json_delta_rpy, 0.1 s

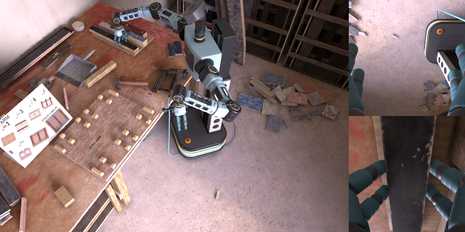R 489 -571 843, 0 0 -100, -77 -64 0, 43, tips 19 -28 130, 19 30 131, -19 30 131, -19 -29 131. L 310 421 1043, 0 0 -100, 0 -100 0, 112, tips 19 66 131, 19 -66 131, -19 -66 131, -19 66 131. Base. Camera 589 1332 2382, -16 -57 -81, -96 28 -1

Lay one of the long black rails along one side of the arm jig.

{"right": {"position": {"x": 0.3, "y": -0.1, "z": 17.9}, "grip": 0.25}, "left": {"position": {"x": 0.0, "y": -0.4, "z": 0.2}}}
